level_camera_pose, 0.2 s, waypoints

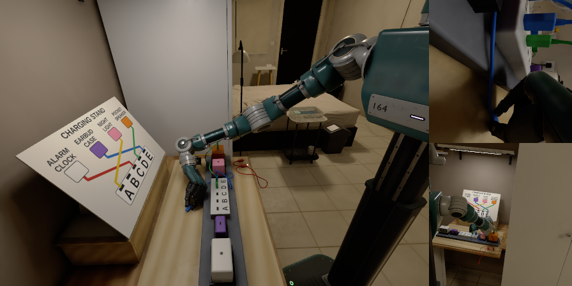R -115 530 501, -37 70 -62, 85 -2 -52, 1, tips 15 36 124, 16 59 127, 7 45 65, -10 43 58, -22 42 52. Base. Camera 556, -2 49 87, 100 5 0
R471633375463570438585498448001t500500500i500500500m500500500r500500500l500500500 B500500500

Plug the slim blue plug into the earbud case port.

R471632375463570438585498448000t501508498i502489497
